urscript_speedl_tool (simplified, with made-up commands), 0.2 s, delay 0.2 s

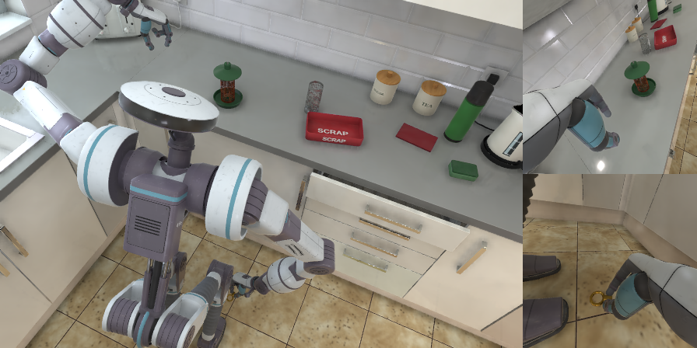R -26 1843 755, -28 93 -23, -58 2 81, 0, tips 22 44 153, 25 73 154, 9 55 79. L -356 814 1336, 1 100 -1, -87 0 -49, 24, tips 21 -28 154, 22 -89 155, 9 -54 93. Camera 1958, 5 76 64, 100 -6 0

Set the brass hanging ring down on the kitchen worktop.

right: speedl(in_tool([0.000, 0.000, 0.000, 0.00, 0.00, 0.00]), a=5)
right: rq_move(255)
right: set_thumb([0.000, 0.000, 0.000])
right: set_index([0.000, 0.000, 0.000])
right: set_middle([0.000, 0.000, 0.000])
left: speedl(in_tool([0.000, 0.001, 0.000, 0.00, 0.00, 0.00]), a=5)
left: rq_move(203)
left: set_thumb([0.000, 0.000, 0.000])
left: set_index([0.000, 0.000, 0.000])
left: set_middle([0.000, 0.000, 0.000])
